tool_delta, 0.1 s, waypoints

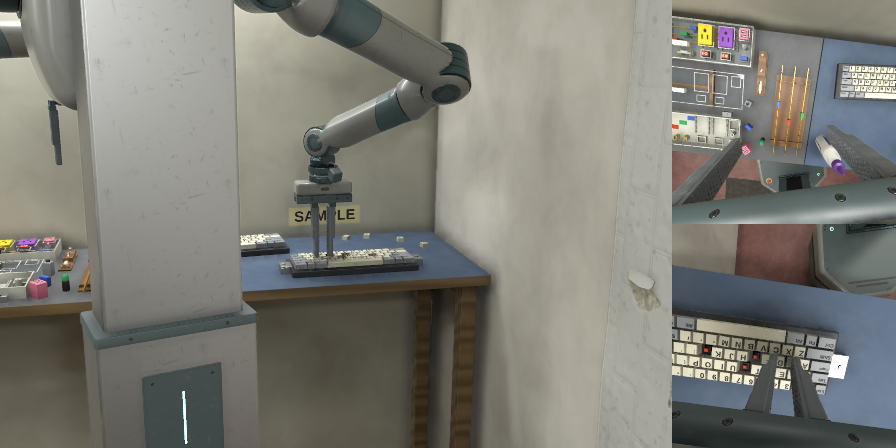R -30 487 1738, 0 100 0, -98 0 -21, 21. L -547 261 1703, 0 100 0, 89 0 46, 128. Base. Camera 1334, 0 24 97, 100 0 0

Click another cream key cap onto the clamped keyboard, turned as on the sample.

R500508513500500500500 L500499500500500500500 B500500500
